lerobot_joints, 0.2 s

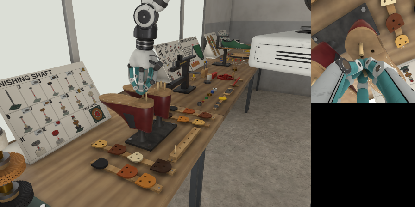R joints -36 38 107 -4 29 14, 500 307 213, 10 3 -99, 90 43 11, 3, tips 0 -8 147, 8 -2 149, 5 9 148, -7 8 148, -9 -3 147. Torso joints 835. Camera -109 771 464, 70 -61 -37, -66 -75 -1
{"j1.pos": -35.8, "j2.pos": 38.1, "j3.pos": 107.5, "j4.pos": -4.3, "j5.pos": 28.6, "j6.pos": 13.6, "grip.pos": 2, "thumb_x.pos": 0.0, "thumb_y.pos": -7.6, "thumb_z.pos": 146.7, "index_x.pos": 7.9, "index_y.pos": -2.1, "index_z.pos": 149.0, "middle_x.pos": 5.1, "middle_y.pos": 9.1, "middle_z.pos": 147.9, "ring_x.pos": -6.9, "ring_y.pos": 7.9, "ring_z.pos": 148.1, "little_x.pos": -9.0, "little_y.pos": -2.7, "little_z.pos": 147.0, "t1.pos": 835.4}

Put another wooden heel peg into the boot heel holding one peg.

{"j1.pos": -35.7, "j2.pos": 38.7, "j3.pos": 107.6, "j4.pos": -4.3, "j5.pos": 28.0, "j6.pos": 13.6, "grip.pos": 0, "thumb_x.pos": 0.0, "thumb_y.pos": -5.1, "thumb_z.pos": 145.5, "index_x.pos": 1.6, "index_y.pos": -0.8, "index_z.pos": 145.4, "middle_x.pos": 2.6, "middle_y.pos": 3.7, "middle_z.pos": 145.2, "ring_x.pos": -2.7, "ring_y.pos": 2.8, "ring_z.pos": 144.8, "little_x.pos": -5.7, "little_y.pos": -1.4, "little_z.pos": 145.3, "t1.pos": 835.4}
